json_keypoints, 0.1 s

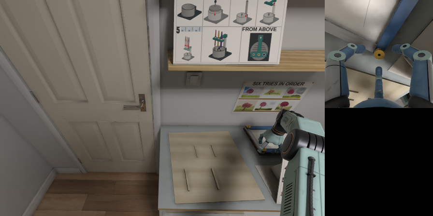R 555 -406 59, 0 -1 -100, -100 3 -1, 66, tips 0 -41 145, 36 20 144, -35 20 144. Base. Camera 56 210 771, 78 1 -63, 1 -100 0
{"arm": {"points": [554.9, -404.5, 178.8, 598.3, -406.8, 59.0, 512.6, -404.5, 58.6], "thumb": [0.0, -41.1, 144.6], "index": [35.6, 20.2, 144.1], "middle": [-35.1, 20.2, 144.0]}, "base": [0.0, 0.0, 0.000]}

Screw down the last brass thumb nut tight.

{"arm": {"points": [554.9, -387.5, 203.8, 600.1, -389.9, 84.0, 510.5, -387.5, 83.6], "thumb": [0.0, -42.6, 145.9], "index": [37.3, 21.5, 145.9], "middle": [-37.6, 21.1, 145.8]}, "base": [0.0, 0.1, 0.000]}
